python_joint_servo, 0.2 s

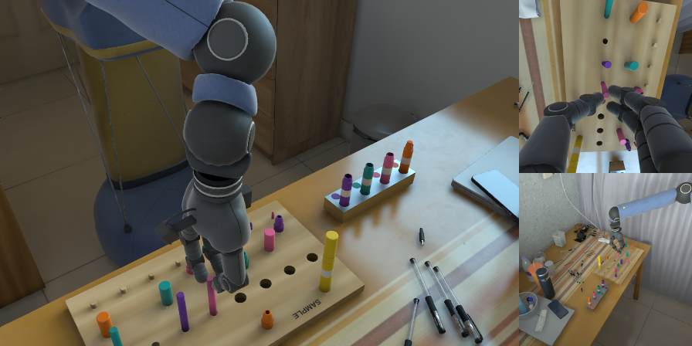R joints 114 20 -135 69 -69 35 -47, 943 -263 109, -8 -3 -100, -100 -4 9, 4, tips 0 -14 177, 15 13 179, -15 13 178. Torso joints 551. Base. Camera 1369 -461 686, -65 42 -64, 54 84 0
arm.servo_j([1.984, 0.348, -2.357, 1.206, -1.196, 0.614, -0.823])
arm.gripper.move(0.004)
arm.move_thumb(0.000, -0.014, 0.177)
arm.move_index(0.015, 0.013, 0.179)
arm.move_middle(-0.015, 0.013, 0.178)
torso.move(0.551)
base.move(0.000, 0.000, 0.000)

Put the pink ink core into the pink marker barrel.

arm.gripper.move(0.002)
arm.move_thumb(0.000, -0.014, 0.176)
arm.move_index(0.015, 0.013, 0.178)
arm.move_middle(-0.015, 0.008, 0.178)
